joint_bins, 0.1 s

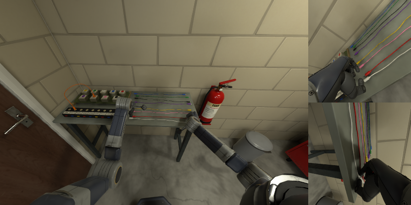R joints 57 44 -86 83 -8 -62 17, 581 -355 1, 14 -66 -74, 99 17 3, 1, tips 17 34 106, 19 57 107, 7 44 69, -10 40 61, -21 39 55. L joints -13 40 1 74 -10 -76 1, 637 110 74, 5 13 -99, -99 13 -4, 10, tips 18 -29 106, 18 -65 108, 6 -43 74, -10 -40 66, -21 -39 60. Torso joints 606. Base. Camera 117 -8 625, 75 -6 -66, -8 -100 0

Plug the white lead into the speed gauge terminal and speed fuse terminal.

127 129 128 129 127 125 126 0 128 128 128 128 128 128 128 128 128 128 128 128 128 128 128 128 126 128 127 128 131 129 26 128 128 128 128 128 128 128 128 128 128 128 128 128 128 128 128 128 128 128
